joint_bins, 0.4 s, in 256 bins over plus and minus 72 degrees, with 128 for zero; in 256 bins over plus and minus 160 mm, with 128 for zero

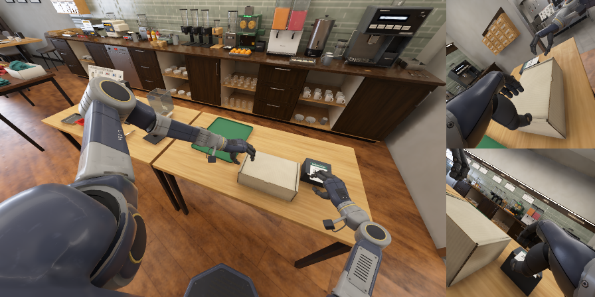R joints 7 10 16 86 73 -53 -76, 579 -198 117, 61 35 -71, 63 34 70, 39, tips 15 21 124, 21 74 125, 4 75 125, -12 75 121, -28 77 110. L joints 39 100 -136 81 36 31 56, 554 111 154, 18 -36 -91, -41 82 -40, 49, tips 15 -15 124, 21 -79 125, 4 -79 125, -12 -80 122, -28 -82 109. Torso joints 616. Base. Camera 108 31 680, 65 27 -71, 39 -92 0

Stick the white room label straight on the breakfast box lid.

119 117 124 143 99 164 161 106 128 126 128 128 128 129 128 128 128 128 128 128 128 128 128 107 126 116 81 92 166 170 132 128 128 128 128 128 128 128 128 128 128 128 128 128 128 128 129 128 128 128
